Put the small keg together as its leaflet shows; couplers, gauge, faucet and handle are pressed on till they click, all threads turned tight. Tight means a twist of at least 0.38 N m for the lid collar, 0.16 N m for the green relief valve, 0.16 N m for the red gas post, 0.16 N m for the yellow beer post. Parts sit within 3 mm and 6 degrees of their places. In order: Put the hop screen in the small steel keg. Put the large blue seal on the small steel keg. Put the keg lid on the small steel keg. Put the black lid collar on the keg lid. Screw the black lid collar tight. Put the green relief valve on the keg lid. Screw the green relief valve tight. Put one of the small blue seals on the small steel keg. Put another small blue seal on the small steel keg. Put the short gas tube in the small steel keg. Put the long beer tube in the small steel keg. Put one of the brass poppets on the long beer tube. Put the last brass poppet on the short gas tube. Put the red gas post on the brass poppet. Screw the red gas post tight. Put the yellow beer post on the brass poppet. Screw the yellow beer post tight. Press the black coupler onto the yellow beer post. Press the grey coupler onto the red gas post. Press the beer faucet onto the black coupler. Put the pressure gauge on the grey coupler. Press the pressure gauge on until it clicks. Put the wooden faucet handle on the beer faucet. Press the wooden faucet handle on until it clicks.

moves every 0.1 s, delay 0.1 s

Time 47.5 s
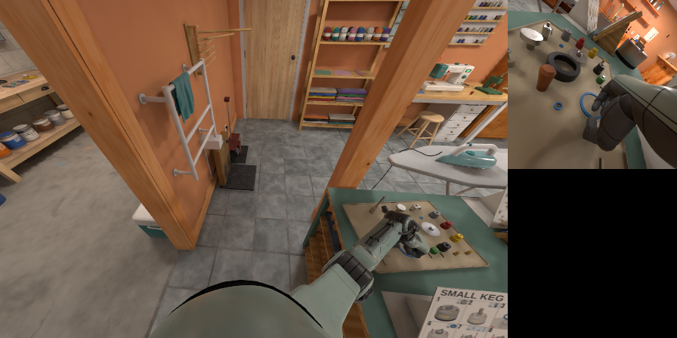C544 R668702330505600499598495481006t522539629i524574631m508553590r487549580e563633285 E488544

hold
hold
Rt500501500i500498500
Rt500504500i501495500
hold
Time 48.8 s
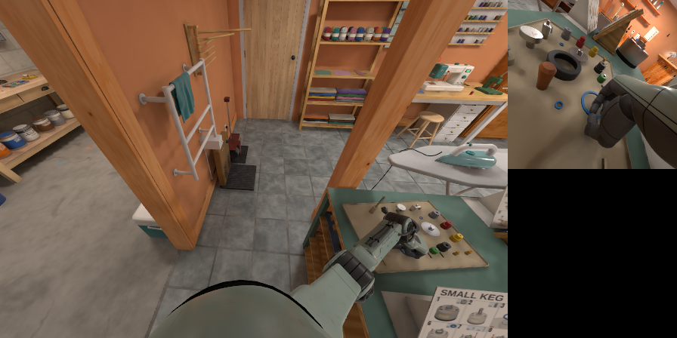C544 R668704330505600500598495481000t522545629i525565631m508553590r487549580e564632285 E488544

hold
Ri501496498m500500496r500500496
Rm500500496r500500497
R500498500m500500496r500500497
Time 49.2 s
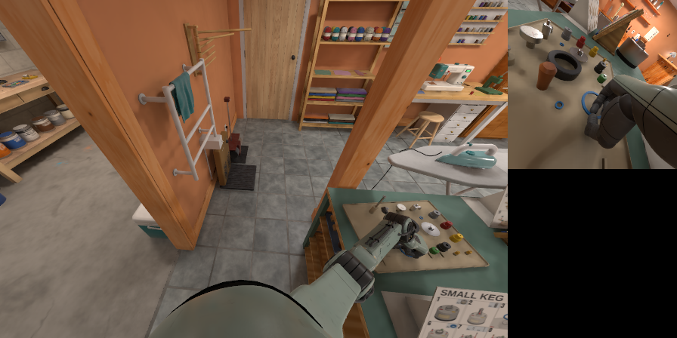C544 R668704330505600500598495481000t522545629i525565631m508553586r487549576e563632285 E488544

R500494500m500500496r500501497
R500492500
R500491500m500500497r500501497
R500491500
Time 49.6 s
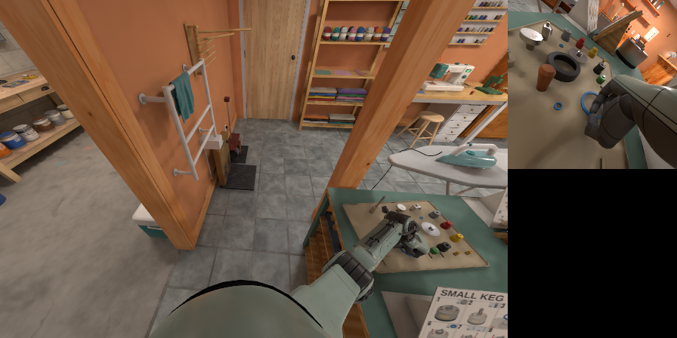C544 R668702330505600499598495481000t522545629i525564631m508553581r487549572e563633285 E488544

R500491500
R500492500
R500493500
R500496500
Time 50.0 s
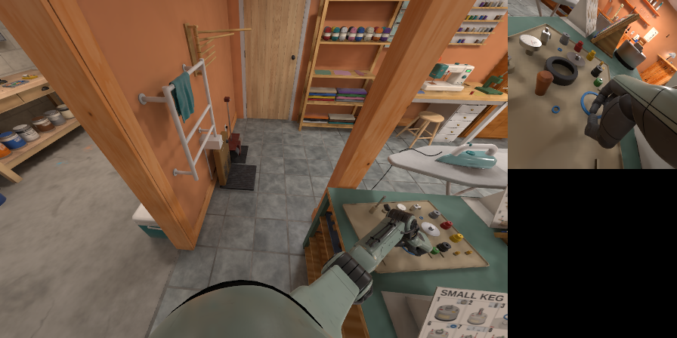C544 R668698330505600500598495481000t522545629i525564631m508553579r487550570e562634285 E488544

R500498500
hold
hold
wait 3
R488495503500497500500
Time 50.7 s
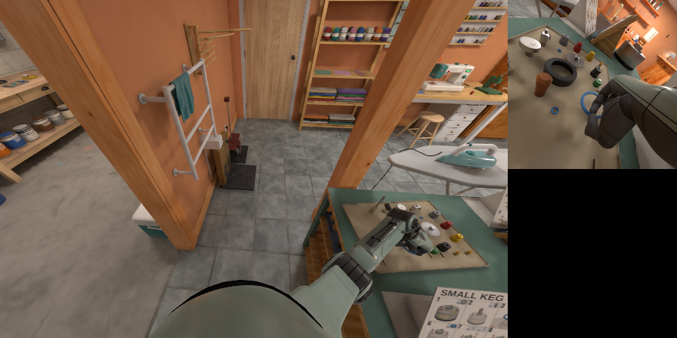C544 R668697330505600499598495481000t522545629i525564631m508553579r487550570e562634285 E488544

R475489506500494500500
R466486508500492500500
R463484510500490500500
R460484511501490500500
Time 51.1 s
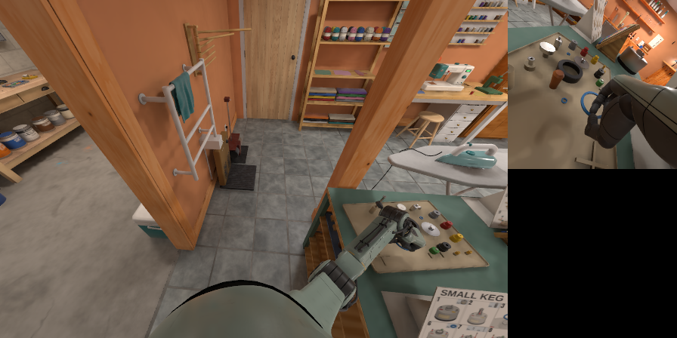C544 R657692333506600500599494491000t522545629i525564631m508553579r487550570e555642282 E488544

R457483511501489501500
R453481513501488501500
R451480513501488501500
R451480513500487501500t501504498m500501499r500501499
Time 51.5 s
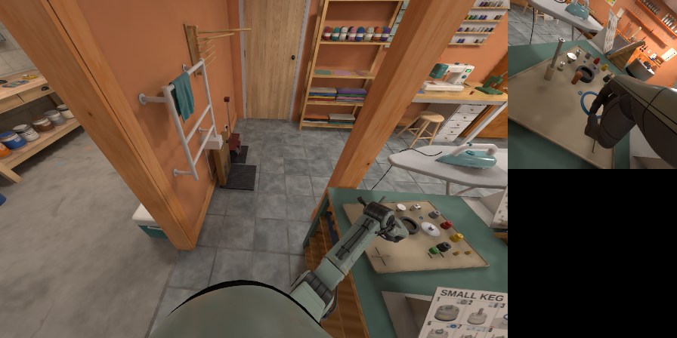C544 R637684338506600503600494508000t522545629i525564631m508553579r487550570e542652278 E488544

R451480513500487501500
R452480513501488502500
R452480513501488502500
R451480513500487501500
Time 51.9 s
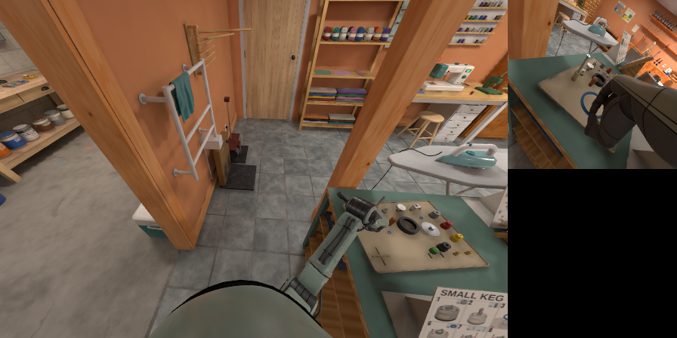C544 R616675344505600505596494526000t522545629i525564631m508554578r486551569e531658275 E488544

R451480513500487501500
R452480513501488502500
R452480513501488502500
R452480513500487501500
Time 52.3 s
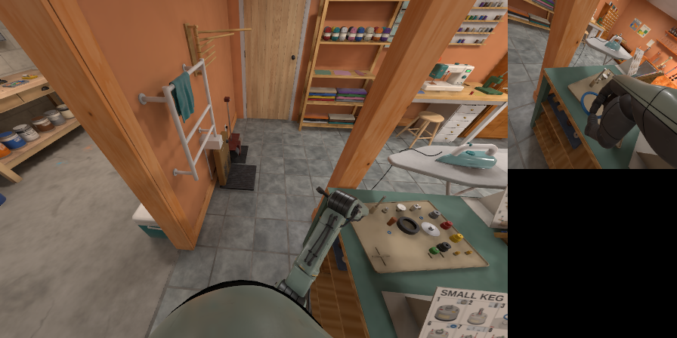C544 R594666350503600506590494544000t522545629i525564631m508554578r486551569e524660274 E488544

R451480513500487501500
R451479514501487502500
R452479514501488502500
R452480513500488501500
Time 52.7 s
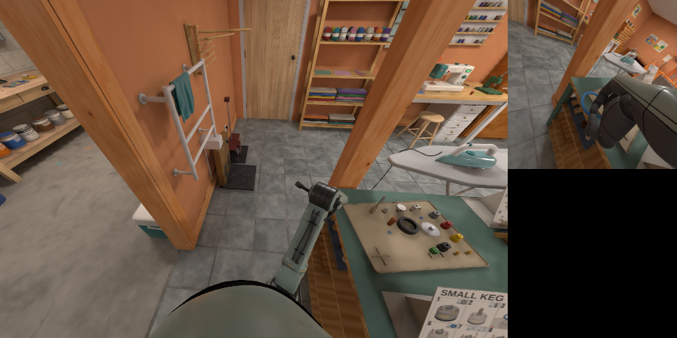C544 R573657355502600508580494560000t522545629i525564631m508554578r486551569e519661275 E488544

R452480513500487501500
R454480513500488502500
R460483511500490502500
R468486509501491502500
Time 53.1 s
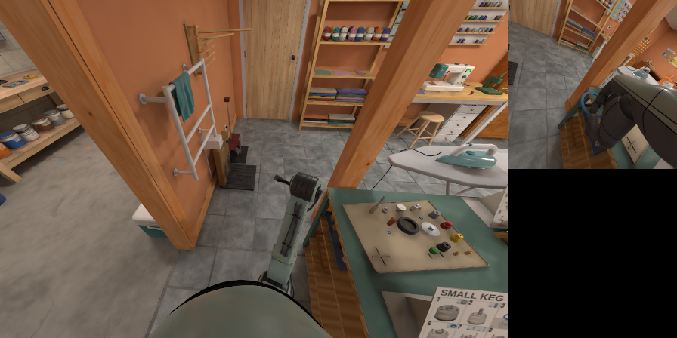C544 R552648361500600508568494573000t522545629i525564631m508554578r486551569e515660280 E488544

R476490507501493501500
R484493504500496501500
R492496502500498501500
R498499501
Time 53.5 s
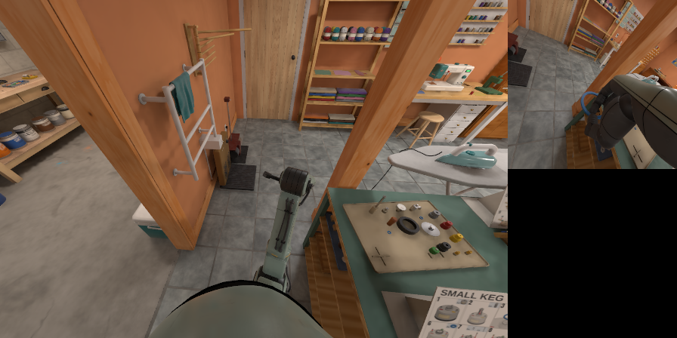C544 R543644363498600509561495579000t522545629i525564631m508554578r486551569e513659284 E488544

hold
hold
hold
B498500503
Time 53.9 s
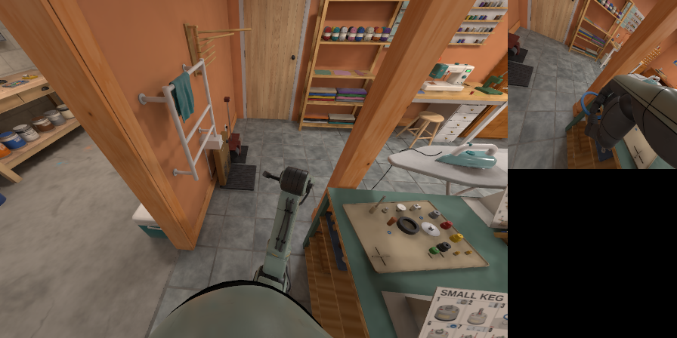C544 R543644364497600509561495579000t522545629i525564631m508554578r486551569e513659284 E488544

B494500508
B490500513
B486500517
B483500521
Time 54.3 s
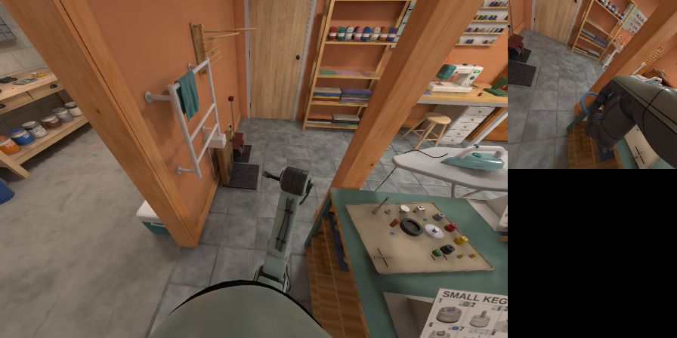C544 R543644363497600508561495579000t522545629i525564631m508554578r486551569e513659285 E488544

B479500525
R499500500 B476499529
B473499534
B469499537
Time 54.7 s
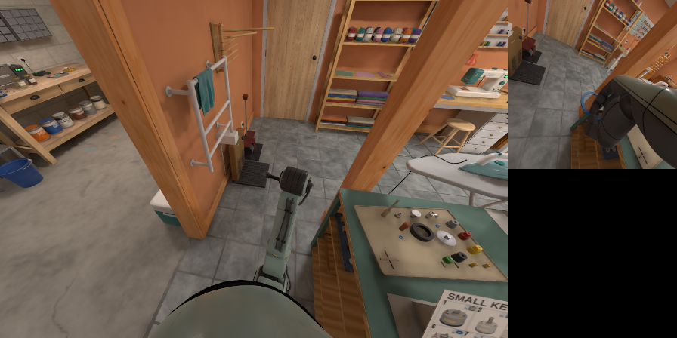C544 R542645364497600508561495579000t522545629i525564631m508554578r486551569e513659285 E488544

B466499541
R500499499 B464499545
B461498549
B458498553
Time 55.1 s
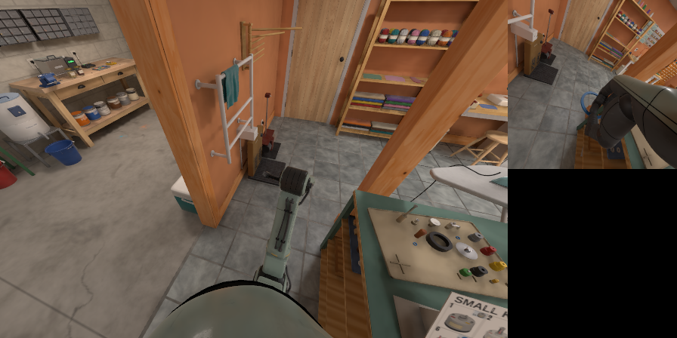C544 R542644364497600509561495579000t522545629i525564631m508554578r486551569e513659286 E488544

B456498554
B454498556
B451497560
R500500500 B449497563
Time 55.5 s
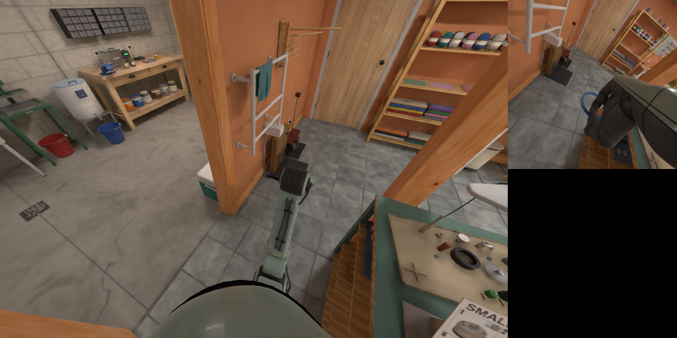C544 R542644364498600508561495579000t522545629i525564631m508554578r486551569e514659287 E488544

B449497563
B448497564
B446496566
B445496568
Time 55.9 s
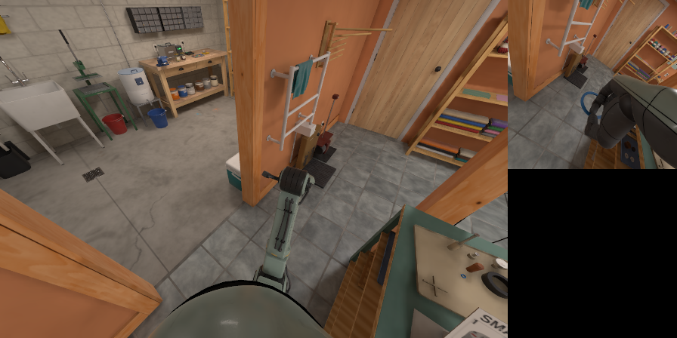C544 R542644364498600508561495579000t522545629i525564631m508554578r486551569e514659287 E488544

B445496567
B445496567
B444496568
B444496567
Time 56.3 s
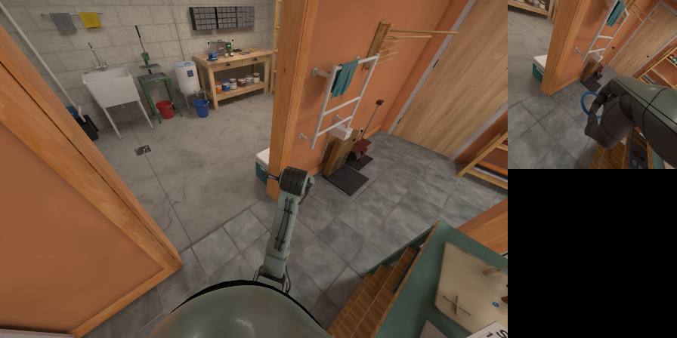C544 R542644364498600509561495579000t522545629i525564631m508554578r486551569e514659287 E488544

B445496567
B446496566
B447496564
B448496563
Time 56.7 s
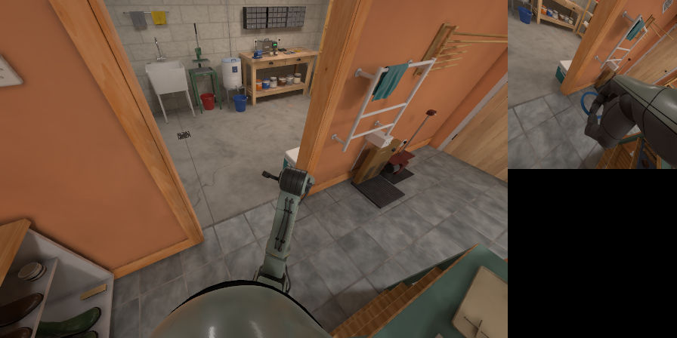C544 R542644364498600509561495579000t522545629i525564631m508554578r486551569e514659287 E488544

B449496561
B451497559
B453497556
B455497555
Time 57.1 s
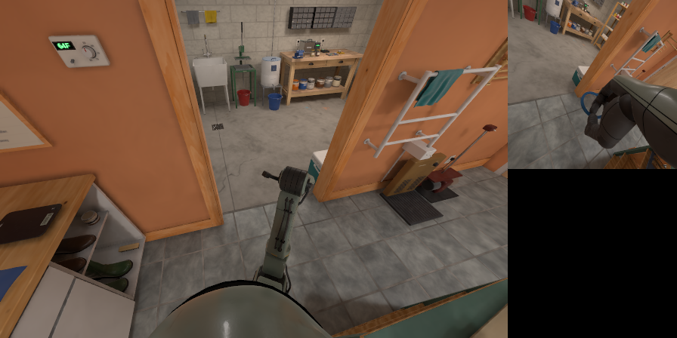C544 R542644364498600509561495579000t522545629i525564631m508554578r486551569e514659287 E488544

B458497551
B460497547
B462498543
R501500500 B465498539
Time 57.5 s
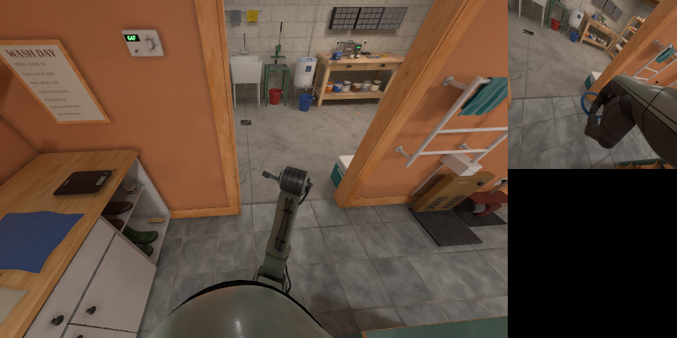C544 R542644364498600509561495579000t522545629i525564631m508554578r486551569e513659286 E488544

B469498536
B472498532
B474499527
B478499522
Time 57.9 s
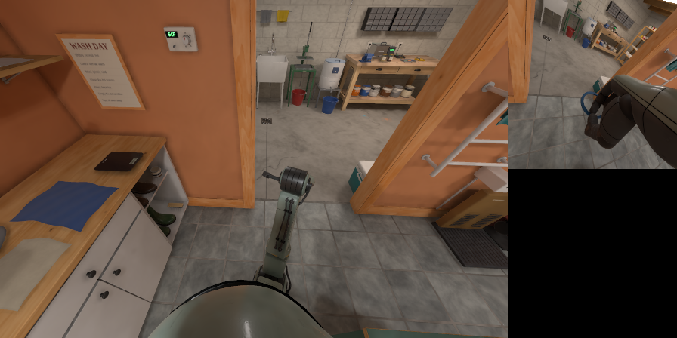C544 R542644364498600509561495579000t522545629i525564631m508554578r486551569e513659286 E488544

R501500500 B482499518
B485499516
R501501501 B488499512
B492499508
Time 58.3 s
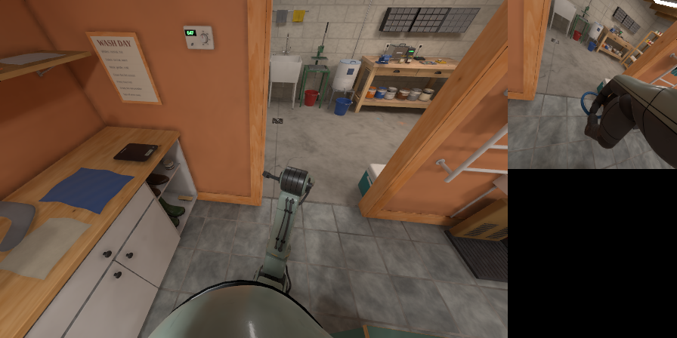C544 R542644364497600509561495579000t522545629i525564631m508554578r486551569e513659285 E488544

B496499504
hold
hold
hold
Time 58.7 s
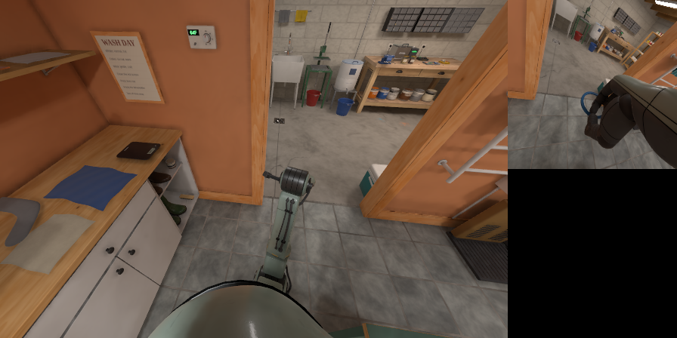C544 R543644364497600509561495579000t522545629i525564631m508554578r486551569e513659284 E488544

hold
hold
hold
hold
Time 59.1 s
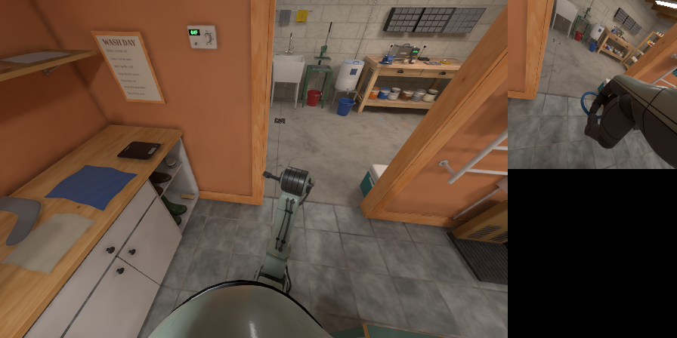C544 R543644364497600509561495579000t522545629i525564631m508554578r486551569e513659284 E488544

hold
hold
R512503494500502500500 B500500500
R523507490500503500500
R526508489500504500500
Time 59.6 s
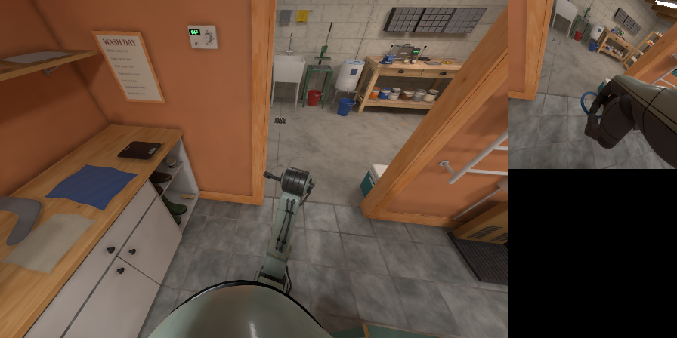C544 R545645363498600509562495578000t522545629i525564631m508554578r486551569e514659283 E488544

R524506489500504500500
R519505491500503500500
R513504494500502499500
R507502497
